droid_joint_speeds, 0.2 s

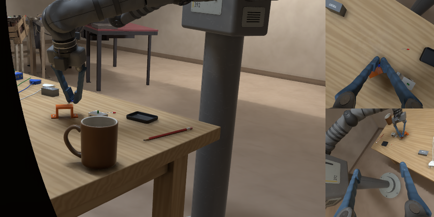R joints 34 51 1 120 -106 122 -42, 398 -223 1139, 1 80 -60, 84 -33 -43, 124. L joints 88 7 -121 34 -75 94 -149, 652 98 851, -23 -23 -95, -65 76 -3, 4. Camera 1085 1230 1169, -53 -80 -27, -84 54 5

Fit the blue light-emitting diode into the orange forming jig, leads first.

[0.00, 0.00, 0.00, 0.00, 0.00, 0.00, 0.00, 0.00, 0.00, 0.01, 0.00, 0.01, 0.00, -0.01, 0.03, 0.97]
